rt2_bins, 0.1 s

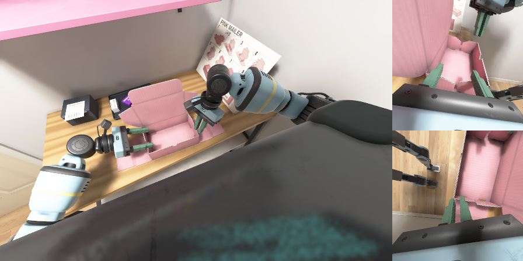R 420 -152 902, -6 30 -95, 92 39 7, 12. L 480 48 868, 2 -94 -35, -100 -2 0, 66. Base. Camera 147 -27 1356, 50 -21 -84, -38 -92 0

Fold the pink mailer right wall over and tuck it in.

0 131 118 128 125 124 151 228 128 128 128 128 128 128 97 128 128 128
